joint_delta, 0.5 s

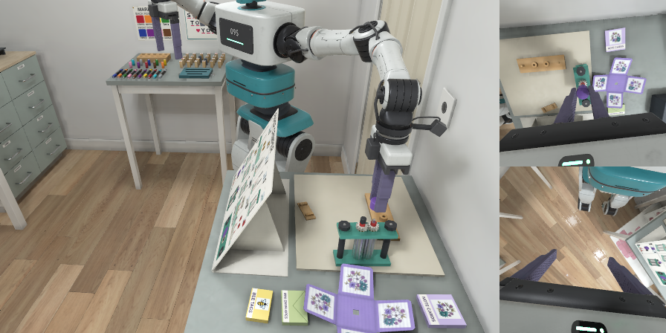R joints 128 34 -92 107 -54 99 -105, 354 -117 1167, 0 0 -100, 0 100 0, 128. L joints -16 106 -8 46 -62 84 97, 296 759 997, 0 0 -100, 63 78 0, 29. Torso joints 378. Base. Camera 925 1124 1539, -49 -68 -55, -80 61 -3

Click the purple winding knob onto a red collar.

L481474499516495460507491 B500500500
